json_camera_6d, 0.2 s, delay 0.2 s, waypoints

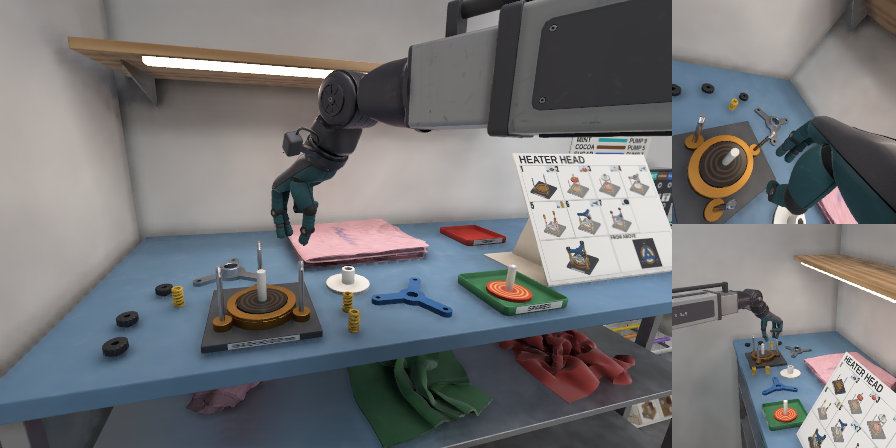R -70 15 524, -1 96 28, -70 -21 68, 34, tips 15 23 122, 24 71 123, 6 72 123, -8 31 78, -18 32 70. Base. Camera 291, 2 -96 -26
{"arm": {"position": [-0.070, 0.015, 0.524], "rotation": [-0.713, 0.184, -0.676, -0.701, -0.208, 0.682], "gripper": 0.034, "thumb": [0.015, 0.023, 0.122], "index": [0.024, 0.071, 0.123], "middle": [0.006, 0.072, 0.123], "ring": [-0.008, 0.031, 0.078], "little": [-0.018, 0.032, 0.070]}, "base": [0.000, 0.000, 0.000]}

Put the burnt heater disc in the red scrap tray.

{"arm": {"position": [-0.100, 0.016, 0.496], "rotation": [-0.745, 0.198, -0.638, -0.667, -0.215, 0.713], "gripper": 0.034, "thumb": [0.015, 0.023, 0.122], "index": [0.024, 0.071, 0.123], "middle": [0.006, 0.073, 0.123], "ring": [-0.008, 0.031, 0.078], "little": [-0.018, 0.032, 0.070]}, "base": [0.000, 0.000, 0.000]}
